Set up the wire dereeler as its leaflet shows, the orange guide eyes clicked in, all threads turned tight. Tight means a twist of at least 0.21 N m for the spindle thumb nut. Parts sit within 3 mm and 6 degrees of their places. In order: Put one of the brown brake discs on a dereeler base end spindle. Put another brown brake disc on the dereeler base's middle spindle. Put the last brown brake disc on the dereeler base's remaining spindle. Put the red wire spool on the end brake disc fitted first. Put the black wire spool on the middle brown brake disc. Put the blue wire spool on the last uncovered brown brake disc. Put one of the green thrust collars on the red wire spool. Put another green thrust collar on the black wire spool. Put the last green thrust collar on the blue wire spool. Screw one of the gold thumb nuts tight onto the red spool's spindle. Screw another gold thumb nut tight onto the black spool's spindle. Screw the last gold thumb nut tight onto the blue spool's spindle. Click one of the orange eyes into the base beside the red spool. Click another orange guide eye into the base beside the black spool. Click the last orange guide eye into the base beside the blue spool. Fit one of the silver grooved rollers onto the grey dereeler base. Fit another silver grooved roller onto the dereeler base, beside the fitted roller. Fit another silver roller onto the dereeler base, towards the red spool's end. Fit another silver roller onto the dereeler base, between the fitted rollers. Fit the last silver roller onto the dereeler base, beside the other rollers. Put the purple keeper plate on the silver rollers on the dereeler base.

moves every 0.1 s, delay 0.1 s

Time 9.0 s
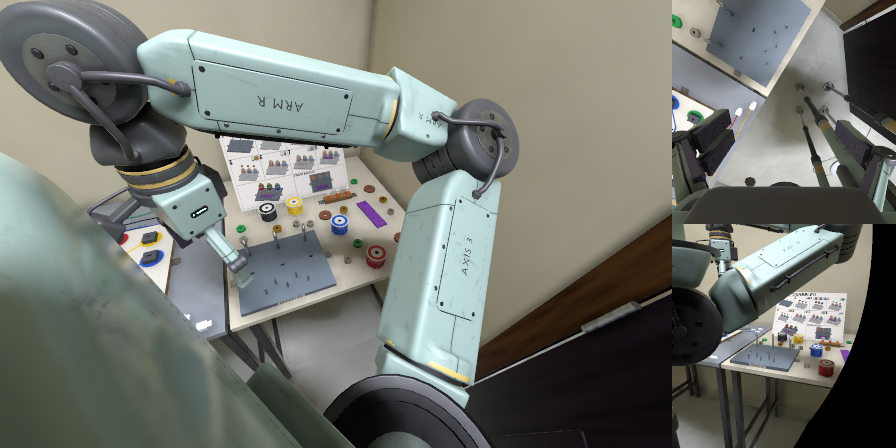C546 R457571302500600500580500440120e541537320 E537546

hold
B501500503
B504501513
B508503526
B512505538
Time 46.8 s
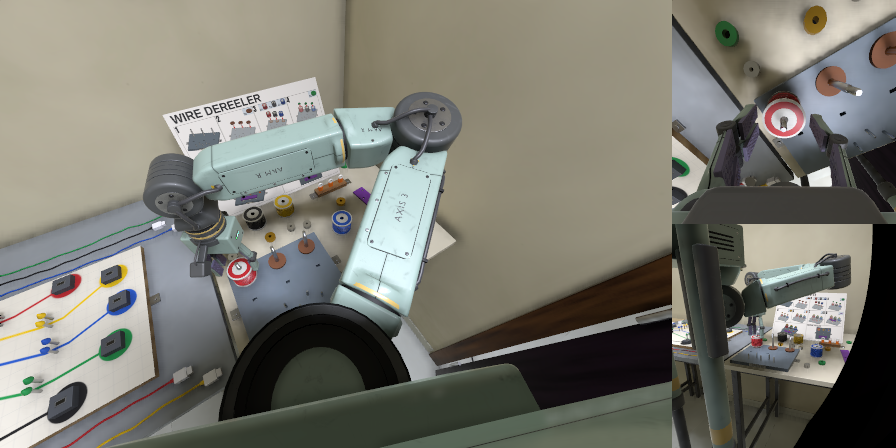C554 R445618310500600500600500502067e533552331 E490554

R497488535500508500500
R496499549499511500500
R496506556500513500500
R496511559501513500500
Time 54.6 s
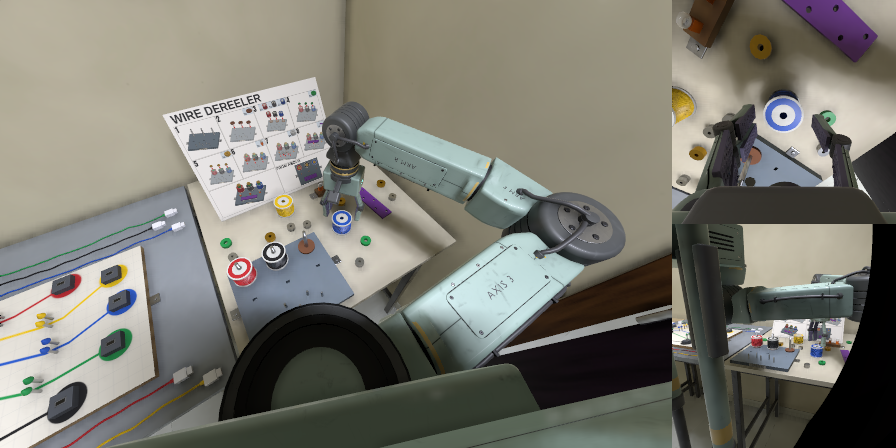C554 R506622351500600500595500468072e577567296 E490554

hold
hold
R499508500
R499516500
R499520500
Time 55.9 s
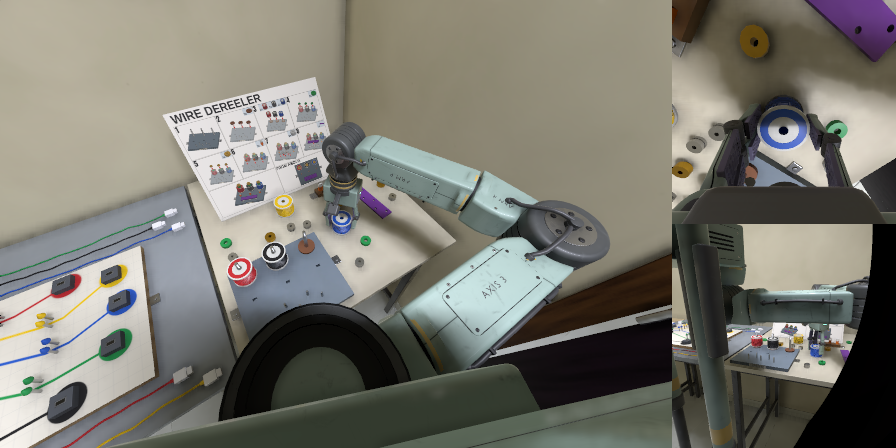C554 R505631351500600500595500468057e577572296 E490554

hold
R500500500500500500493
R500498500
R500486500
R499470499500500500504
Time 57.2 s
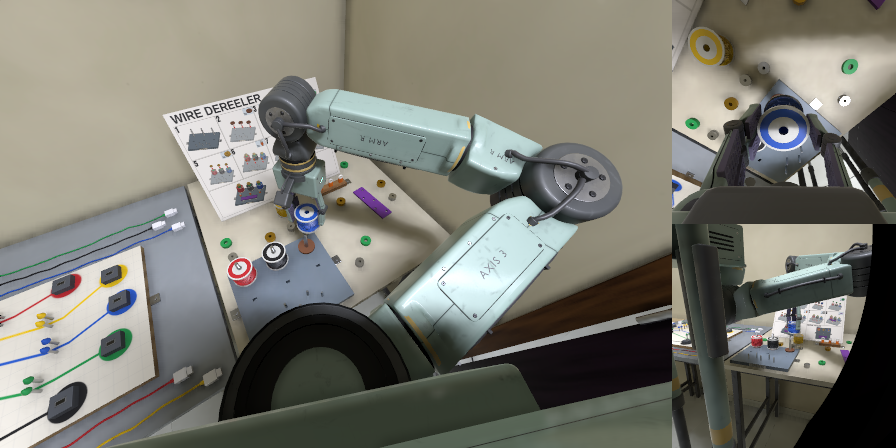C554 R483605334501600501595500468056e569554304 E490554

R495507496
hold
hold
hold
hold
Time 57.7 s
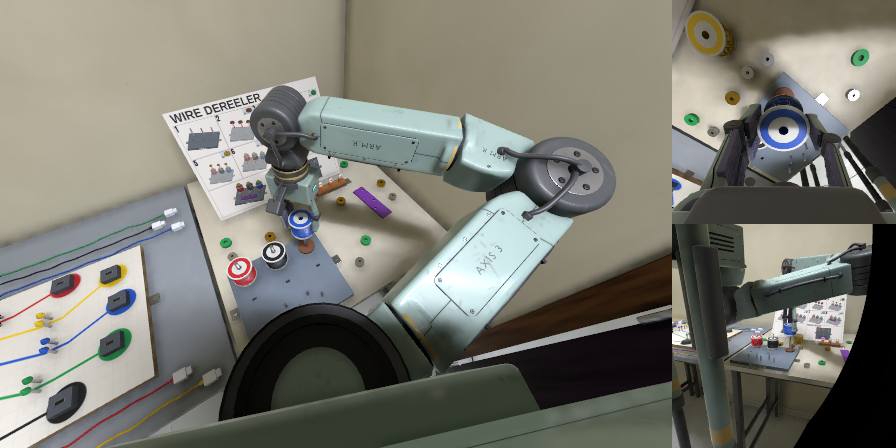C554 R481607332500600500595500468056e567553305 E490554

R501501500
R501504500
R500506500
R500508500
R500513500
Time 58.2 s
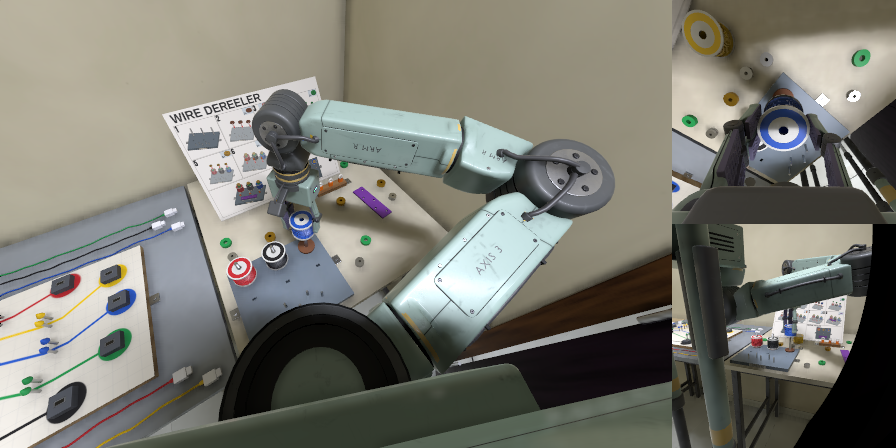C554 R482609332500600500595500468056e567554305 E490554

R500519500
R500523500
R500523500
R500523499
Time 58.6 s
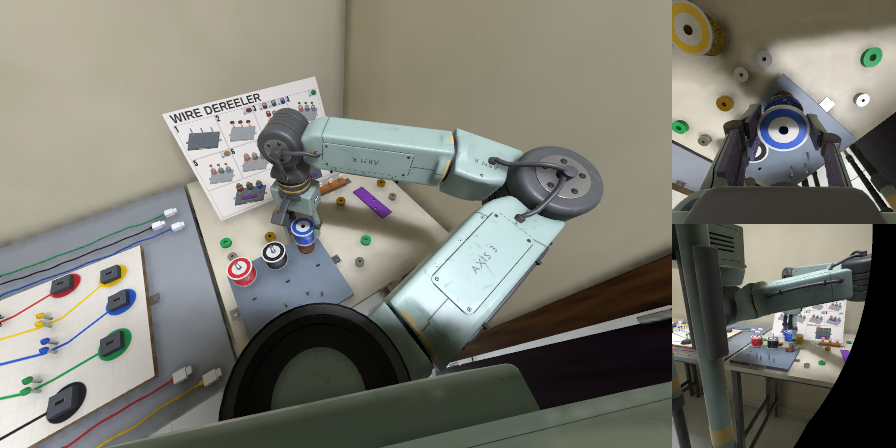C554 R482616332500600500595500468056e568558306 E490554

R500521500
R500514500
R500507500500500500510
R500503500
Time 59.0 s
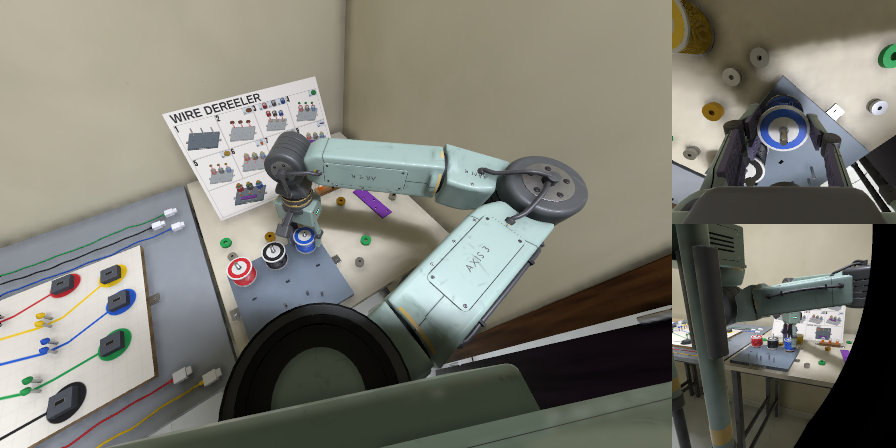C554 R481625332500600500595500468056e568562307 E490554

hold
hold
hold
hold
R500486500
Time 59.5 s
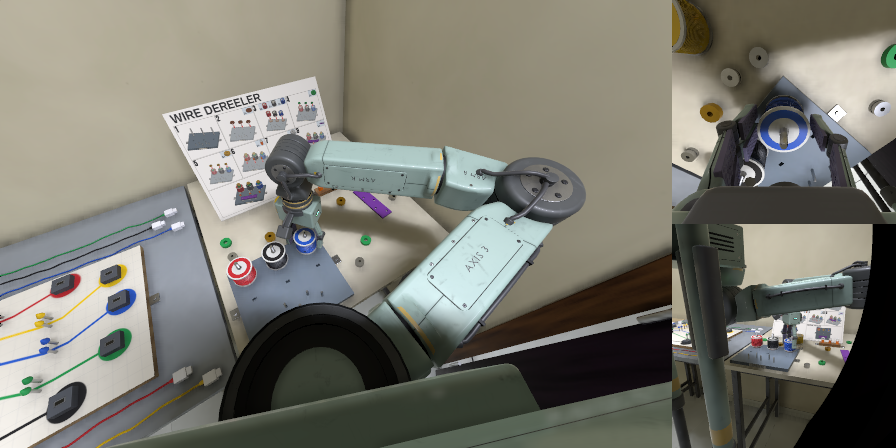C554 R481626332500600500595500468067e568562307 E490554

R500471500
R501459500
R505455500500500500476
R519466503
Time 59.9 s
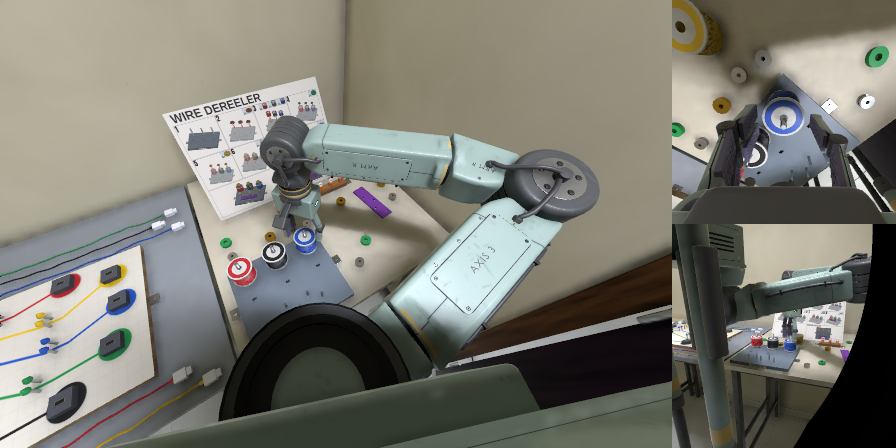C554 R482615332500600500595500468067e568557306 E490554

R535484505
R549505508
R556519510
R558529509
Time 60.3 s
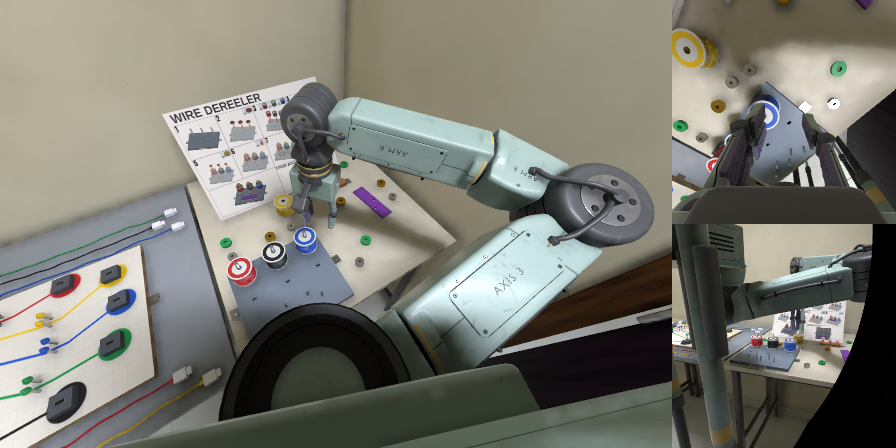C554 R495608334500600500595501468043e575557295 E490554

R555534508
R546537507
R533535505
R518527503
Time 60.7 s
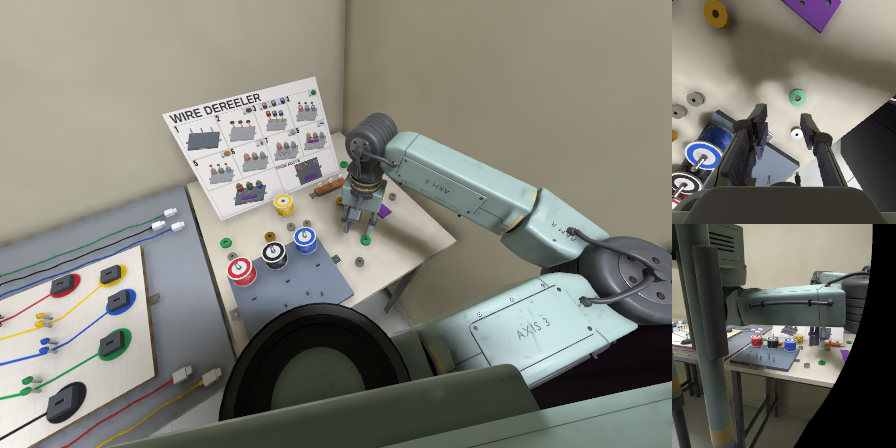C554 R518621338499600500595501468043e585569278 E490554

R506518501
R500509500
hold
hold
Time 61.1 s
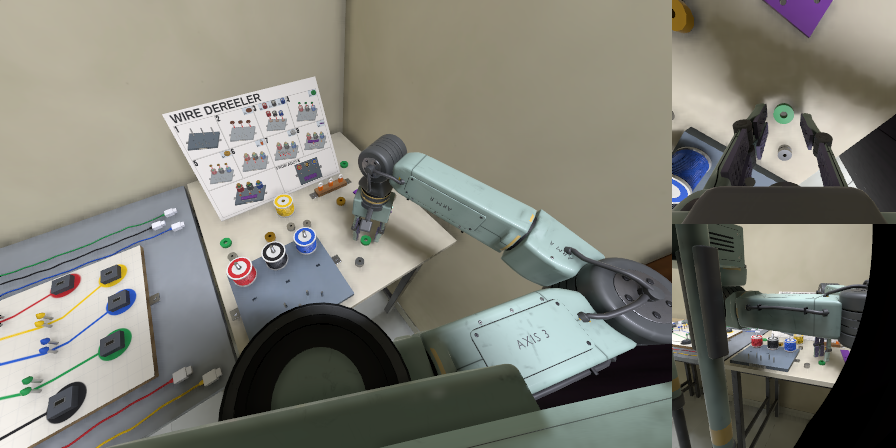C554 R523630339500600500595500468043e586574275 E490554

R500500500
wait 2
R500507500
R500514500
R500513500
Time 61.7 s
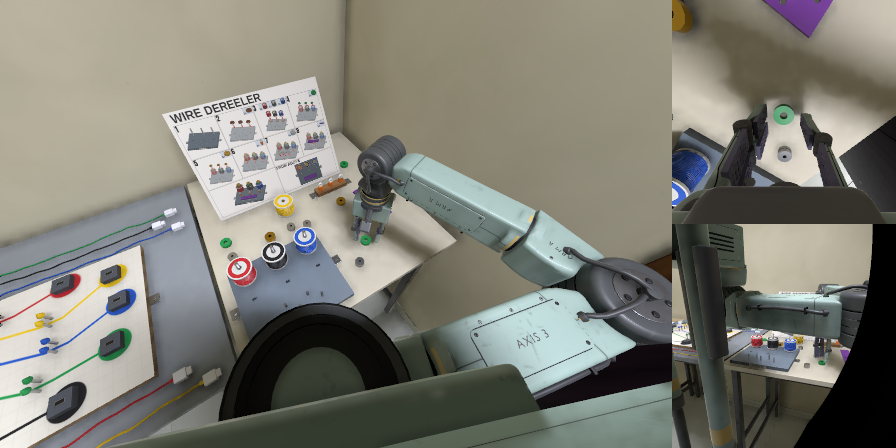C554 R523631339500600500595500468043e586574275 E490554

R500507500500500500479
R500503500
hold
hold
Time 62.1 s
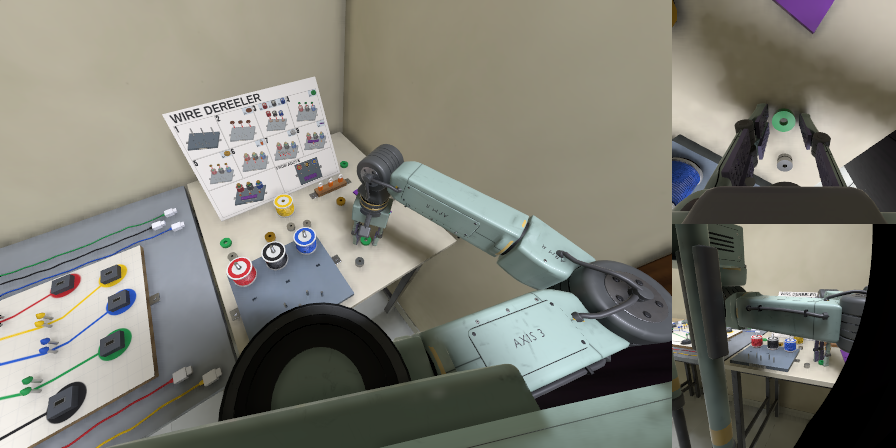C554 R523635339500600500595500468036e586576275 E490554

hold
hold
R500498500
R500488500
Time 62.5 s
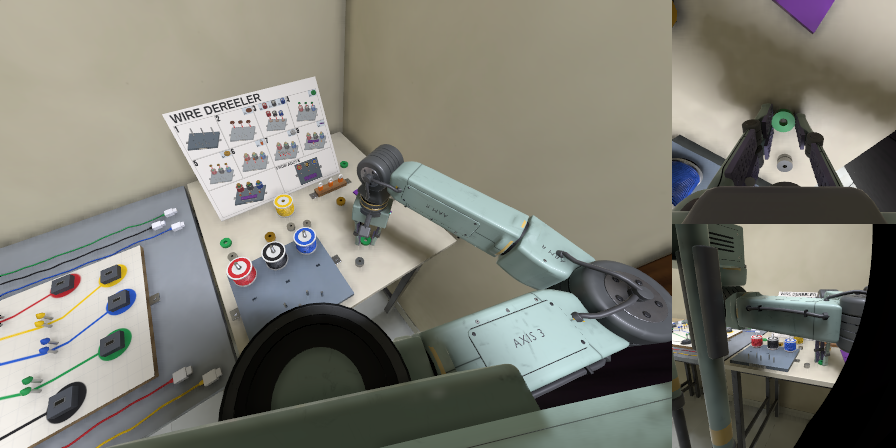C554 R523635339500600500595500468028e586576275 E490554

R498475499
R488463496
R476457492
R463462486
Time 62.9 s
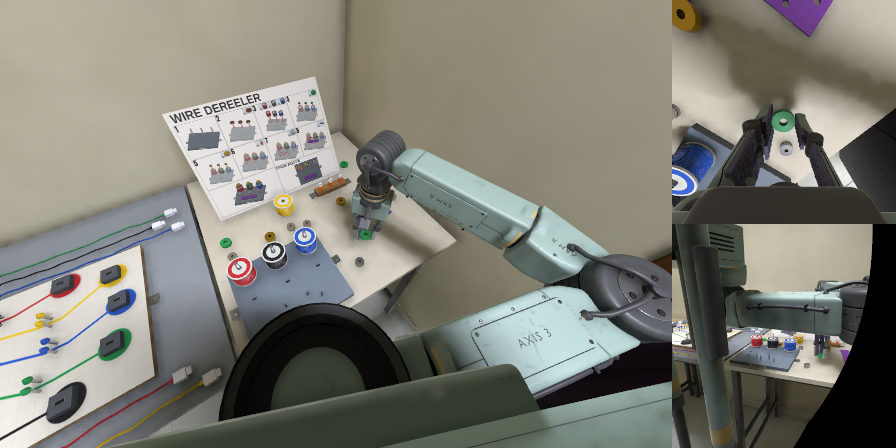C554 R520625338500600500595500468027e585571276 E490554

R452470482
R446478480
R443483479
R443488479
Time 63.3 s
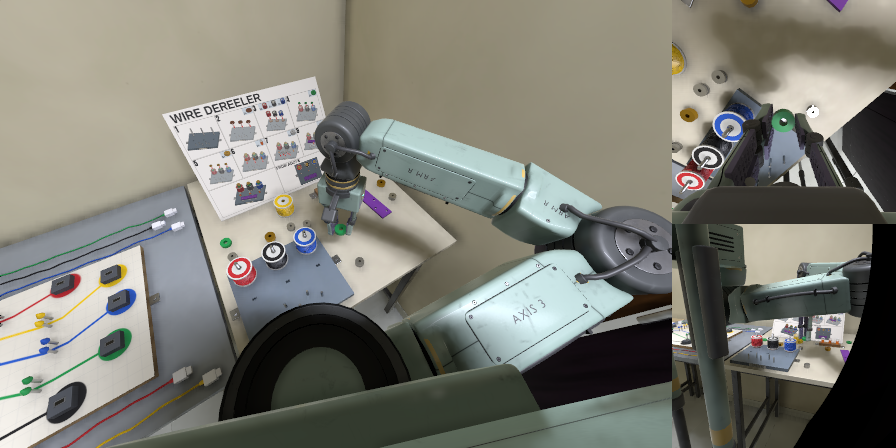C554 R501611331500600500595500468027e580560288 E490554

R441491479
R440494479
R440496478
R440499478
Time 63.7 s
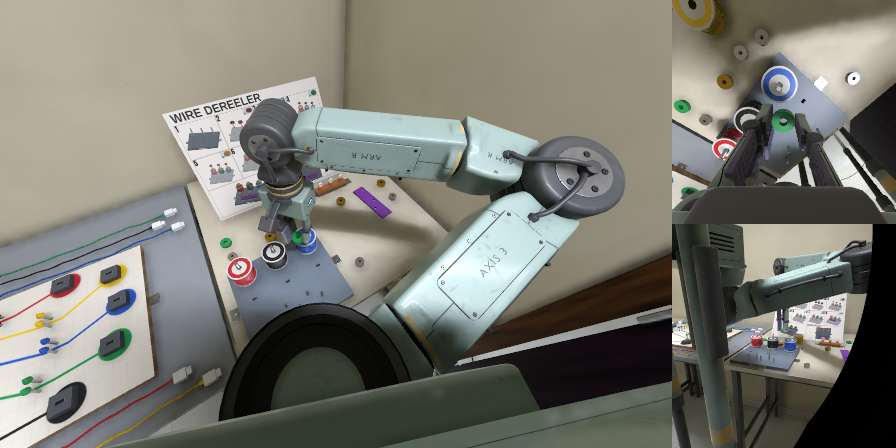C554 R477607322501600500595499468027e565551306 E490554

R442502479e445490541
R448505481e447502538
R457509484e453503529
R472511490e469502517
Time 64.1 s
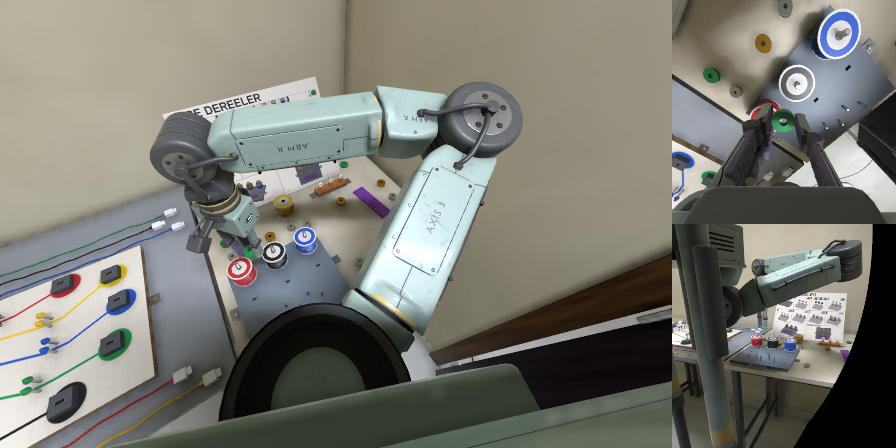C554 R453607313501600500595499468027e542546324 E490554

R487510495e486503508
R496507499
hold
hold
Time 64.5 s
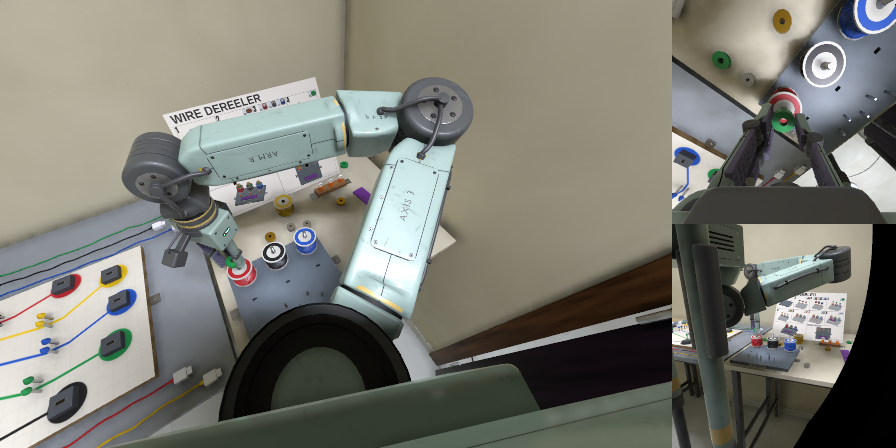C554 R445612310500600500595500468027e533547329 E490554

hold
hold
R501502500
R501504500
R500505500
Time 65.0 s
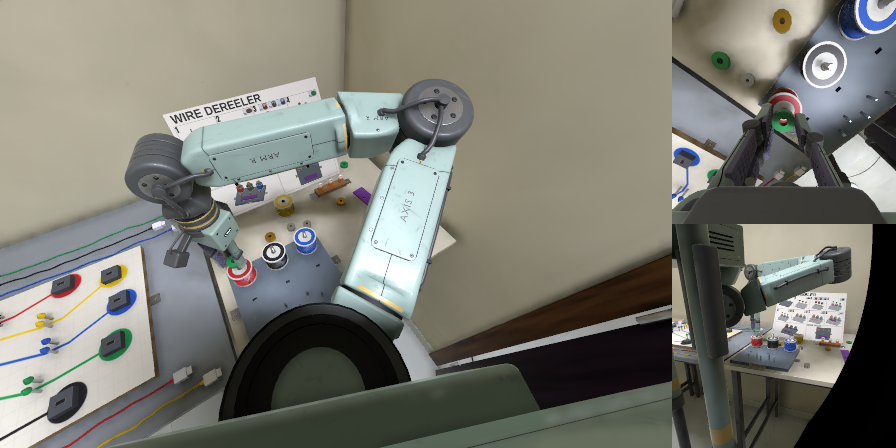C554 R445612310500600500595500468027e534547329 E490554

R500507500
R500512500
R500515500
R500512500
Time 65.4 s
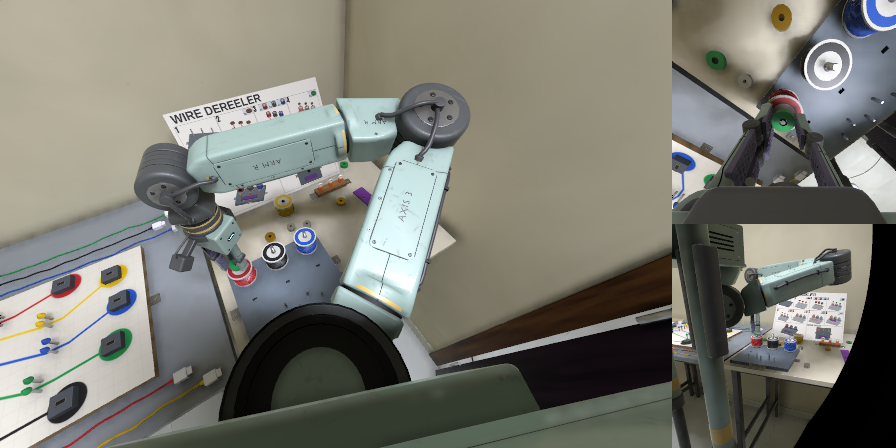C554 R445616310500600500595500468027e533549329 E490554

R500507500500500500511
hold
hold
hold
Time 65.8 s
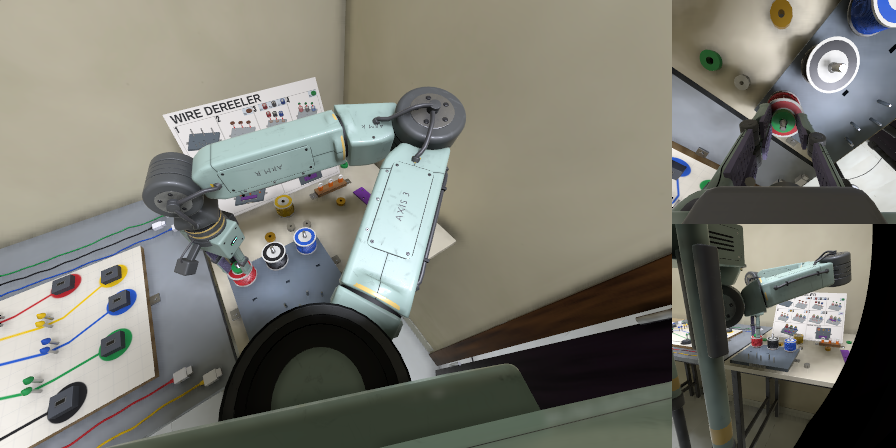C554 R445619310500600500595500468036e533550330 E490554

hold
hold
R500486500
R498473502
R493467509
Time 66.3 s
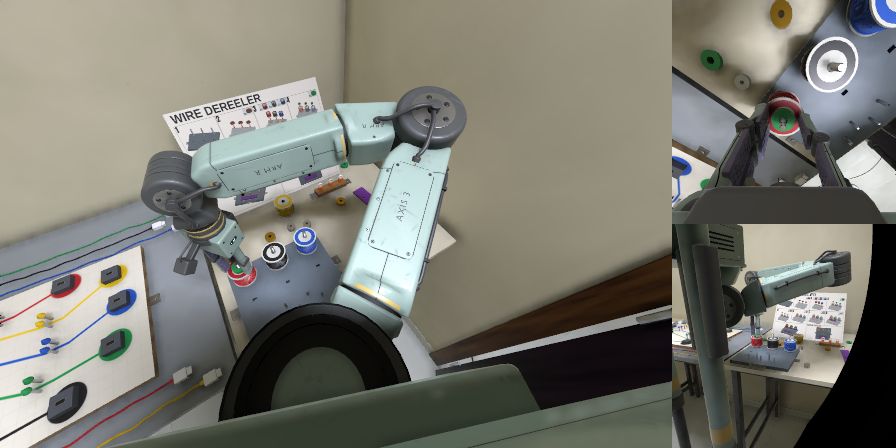C554 R445617310500600500595500468039e533549330 E490554

R485470519500500500504
R475487531
R467508540
R466528542
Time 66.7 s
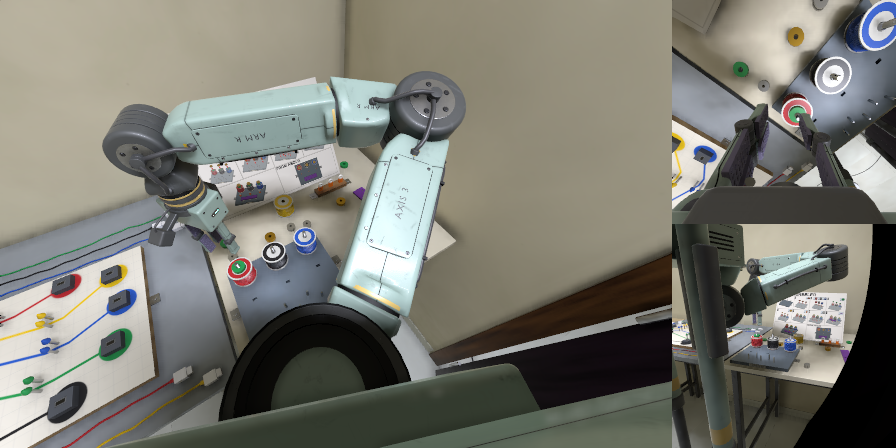C554 R439606318500600500595500468042e529546330 E490554

R470540537
R477544528
R483543520
R491533511
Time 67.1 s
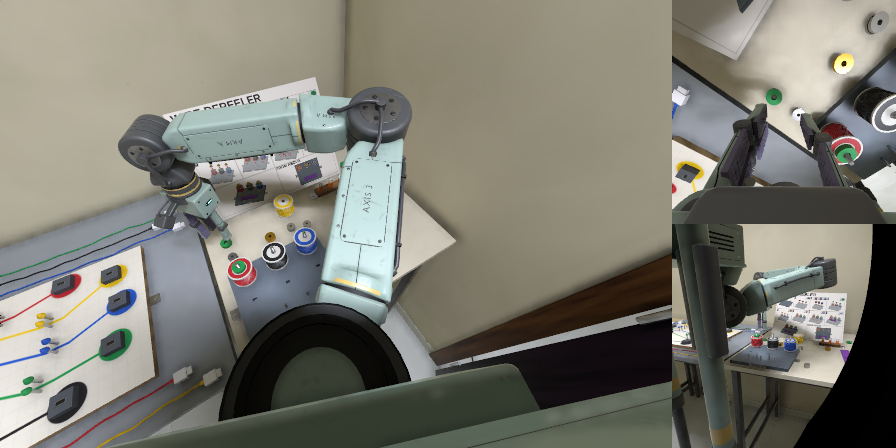C554 R426620333500600499595499467043e516554336 E490554

R497521504
R500510500
R500503500
hold
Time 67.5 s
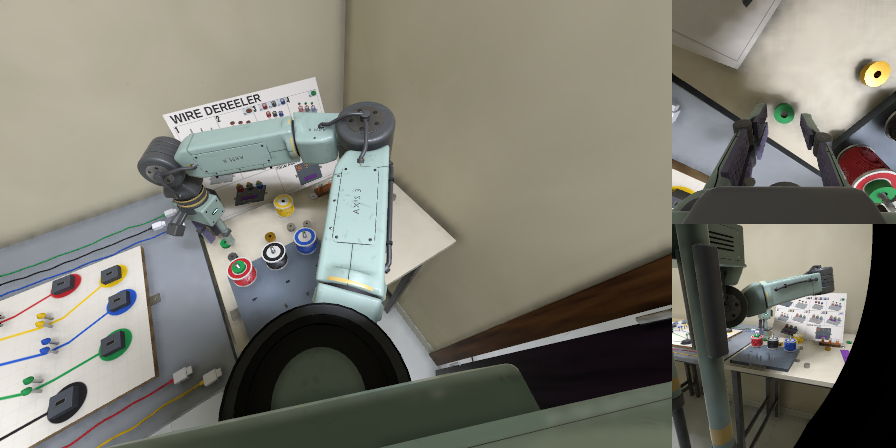C554 R424630336500600500595500468043e514559338 E490554

hold
hold
R500508500
R501515500
R501514500
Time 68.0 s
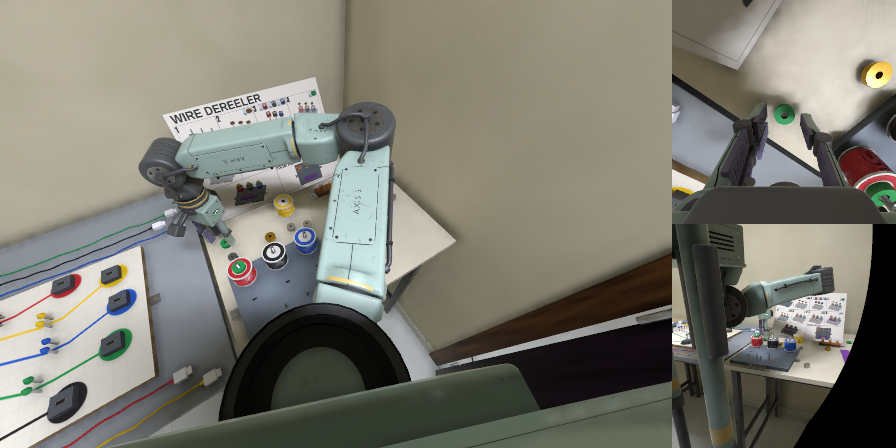C554 R424632336500600500595500468043e514560338 E490554

R500508500500500500479
hold
hold
hold
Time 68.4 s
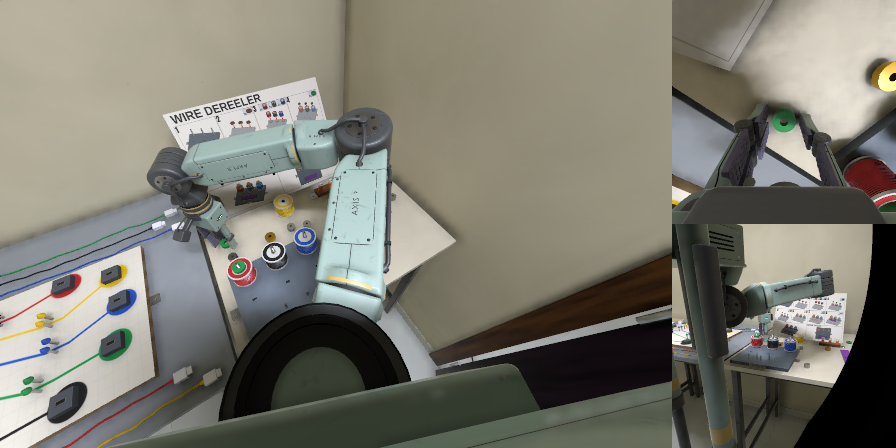C554 R424636336500600500595500468037e513562339 E490554

hold
hold
R500498500
R500487500
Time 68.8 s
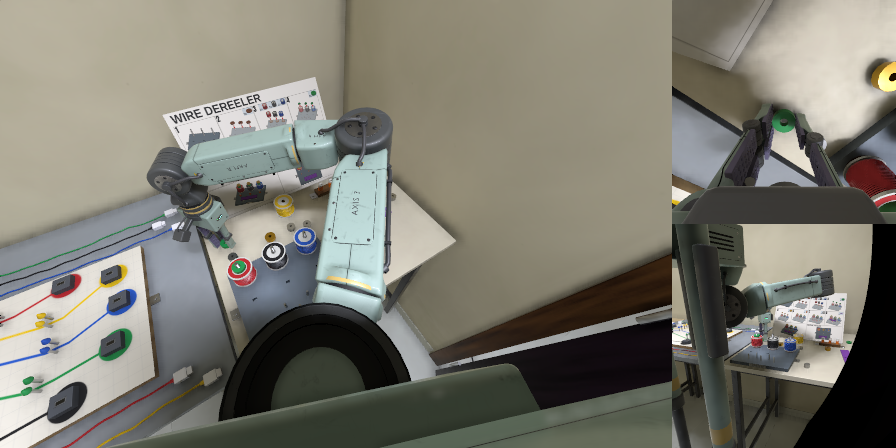C554 R424636336500600500595500468027e513562339 E490554

R502475499
R512464495
R525458491
R537462486
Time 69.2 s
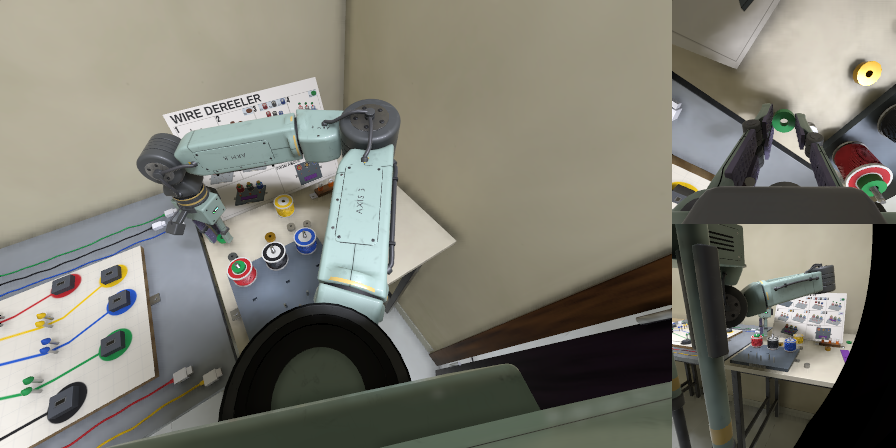C554 R426626335500600500595500468027e516556337 E490554

R546468482
R553475479
R555482478
R550491480
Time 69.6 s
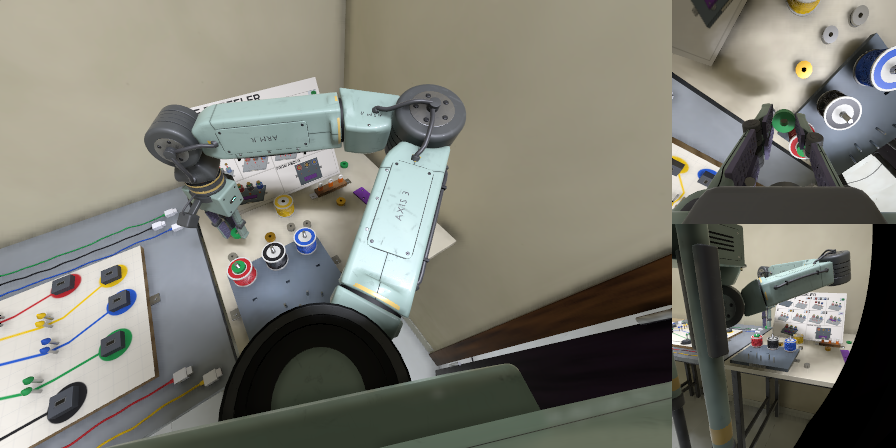C554 R445611328499600501595501468027e536549328 E490554

R543498483
R526506489
R512510495
R503508499
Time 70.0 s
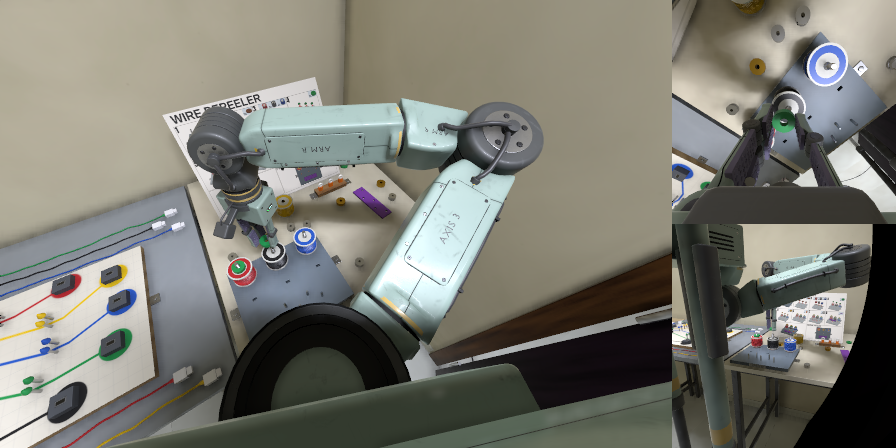C554 R462610321499600500595501468027e553550318 E490554

hold
R500500500
hold
hold
R500502500
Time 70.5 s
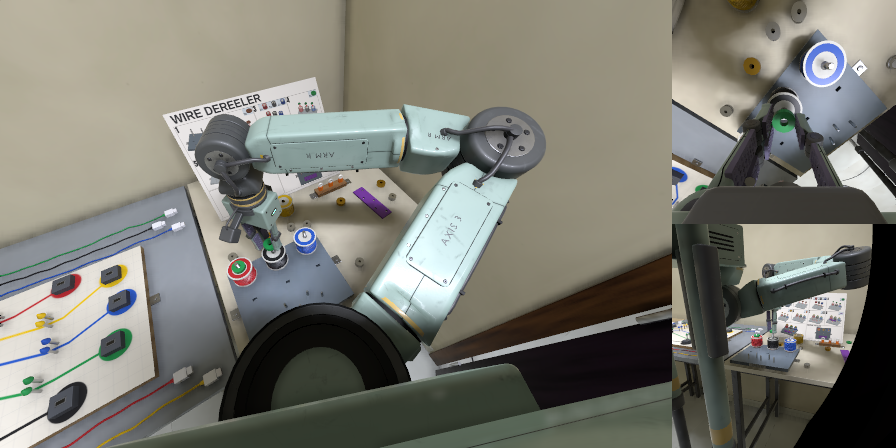C554 R463612321500600500595500468027e553551318 E490554

R500504500
R500506500
R500507500
R500512500
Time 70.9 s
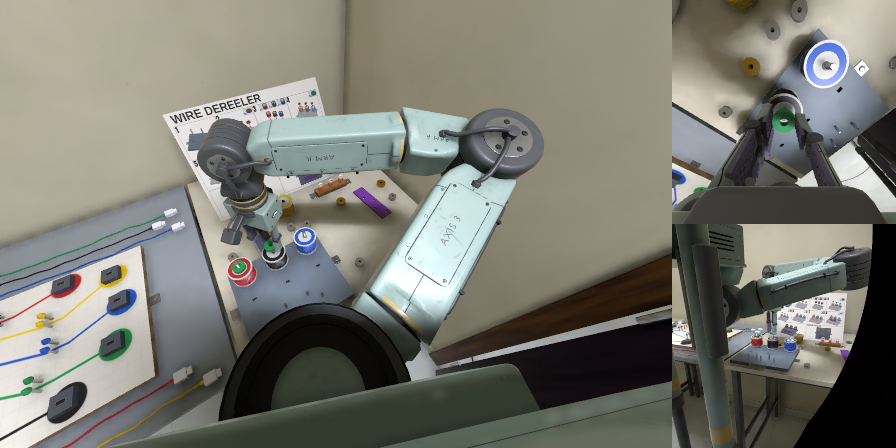C554 R463614321500600500595500468027e554552318 E490554

R500515500
R500512499
R500507500500500500511
hold
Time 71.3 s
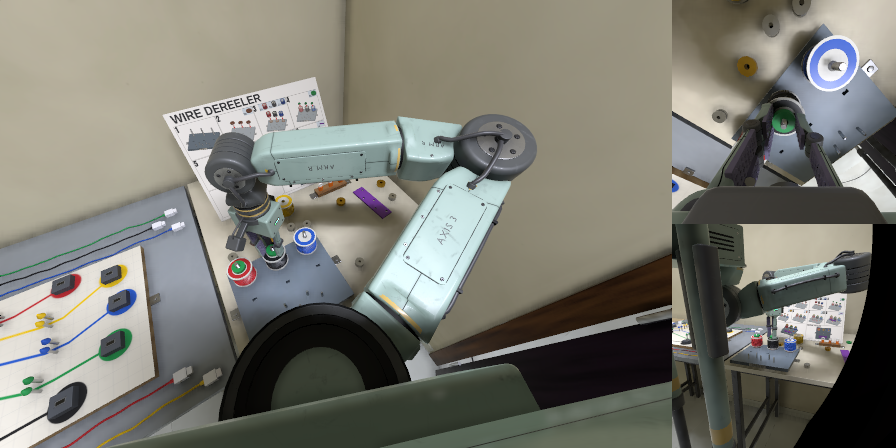C554 R463619321500600500595500468027e553554319 E490554

hold
hold
hold
hold
R500487500
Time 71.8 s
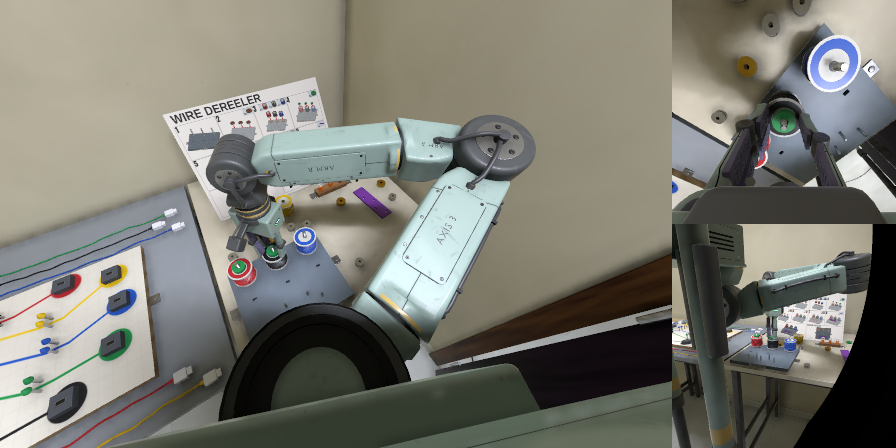C554 R463619321500600500595500468038e553554319 E490554

R501473502
R506464513500503500500
R512463526500507500505
R518469539500510500500
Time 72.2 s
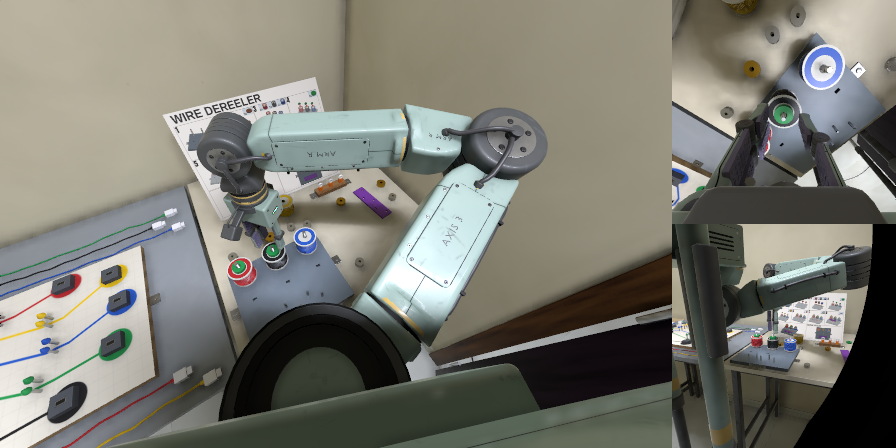C554 R464609323500600500594500466038e554551317 E490554

R522476549500512500500
R525483555500514500500
R526488557500514499500
R527492558501514499500
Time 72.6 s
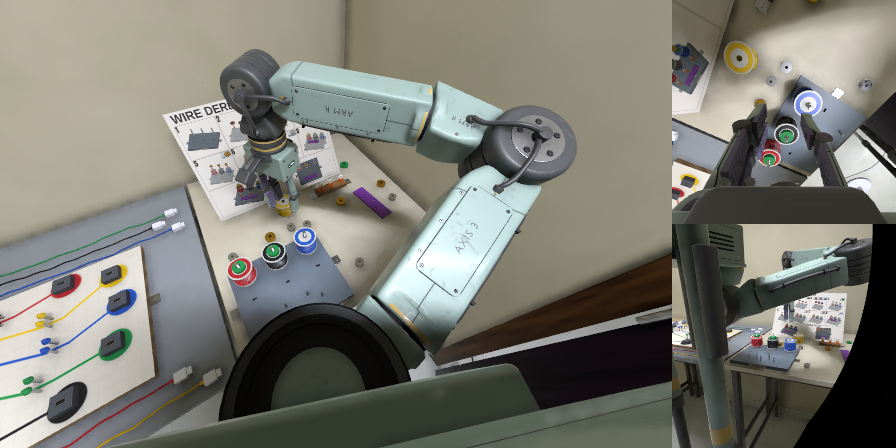C554 R473598343499600500587500450043e558548313 E490554

R527496558501515499500
R526498558501515500500
R526500559501514500500
R526502558501514499500
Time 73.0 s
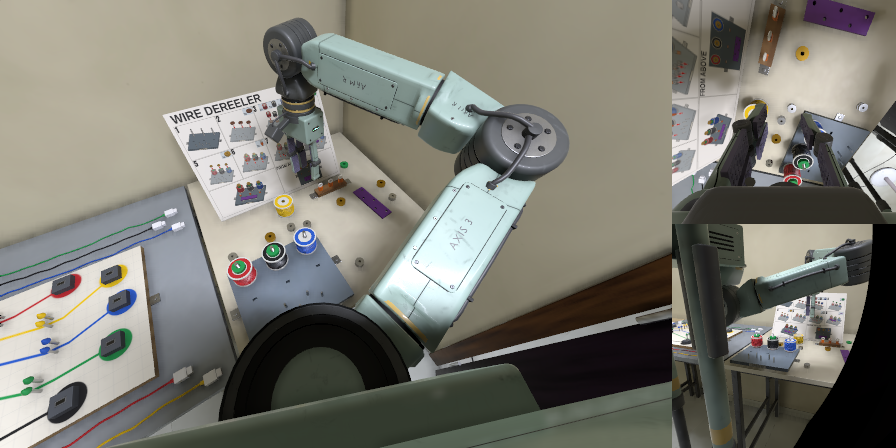C554 R484595368500600499574500432043e556549315 E490554

R527503559501515499500
R526506558501515499500
R527509558501514499500
R526512558502514499500
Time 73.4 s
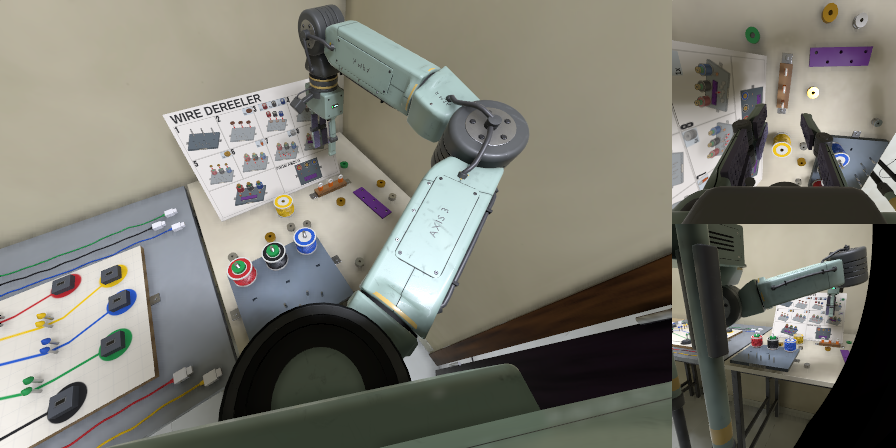C554 R495596393500600499558499418043e548551322 E490554

R526515557502514499500
R522520549502512499500
R517527538501510499500
R510538523
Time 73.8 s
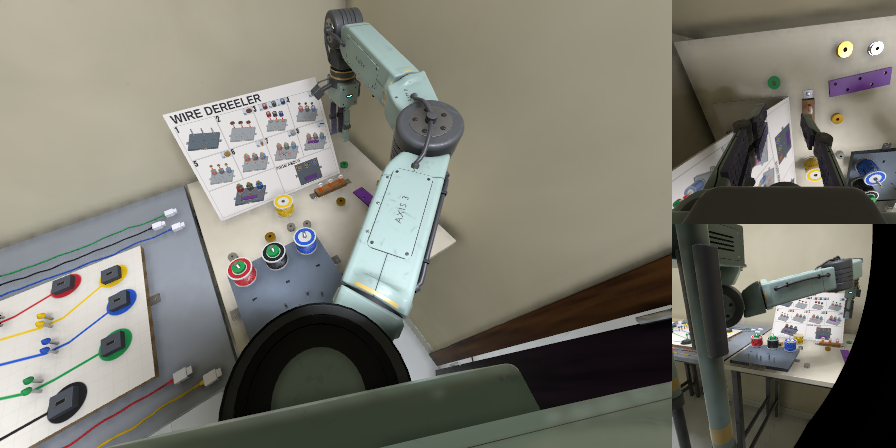C554 R506602416499600499541499409043e533556332 E490554

R504547509502502499500
R501550502
R500545501
R499533501
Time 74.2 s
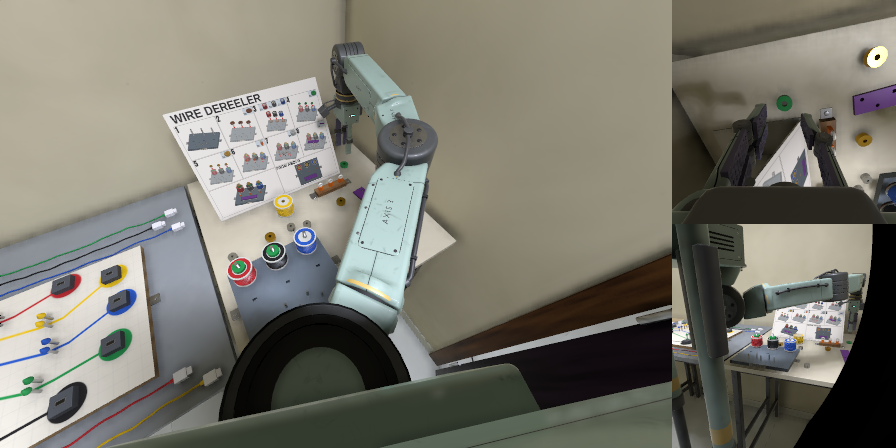C554 R509620422500600500536500407043e531565334 E490554

R499521500500500500500
R501509500
hold
hold
